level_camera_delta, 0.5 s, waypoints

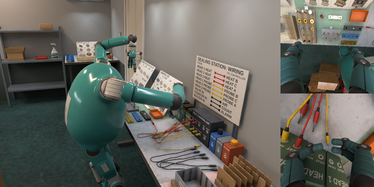R 263 686 1368, 0 100 0, -80 0 60, 18, tips 0 -18 129, 12 17 130, -12 17 130. L -59 397 1692, 0 100 0, 31 0 -95, 126, tips 0 75 145, 12 -74 147, -12 -74 147. Base. Camera 733, 0 34 94, 100 -1 0

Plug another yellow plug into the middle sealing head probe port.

R501550499500500500501t500500500i500500500m500500500 L500500500 B500500500
